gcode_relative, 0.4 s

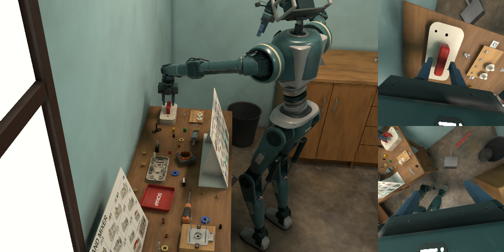R 393 -228 416, 15 25 -96, 41 -90 -17, 110. L 571 334 91, 0 -1 -100, -73 -68 1, 41. Base. Camera -896 1633 1275, 58 -58 -56, -70 -72 2

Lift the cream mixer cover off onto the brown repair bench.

T2 G91 G1 X-0.7 Y0.1 Z-14.6
